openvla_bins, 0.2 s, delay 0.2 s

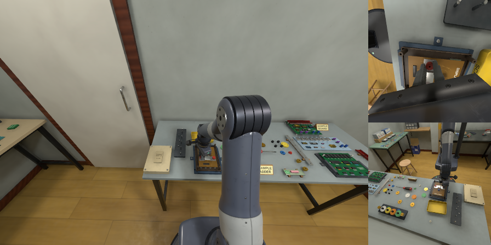R 107 211 764, 0 76 65, -37 -60 71, 19. Base. Camera 1504, 0 -77 -64

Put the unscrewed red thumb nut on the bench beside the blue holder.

128 128 127 127 60 72 30 128 128 128
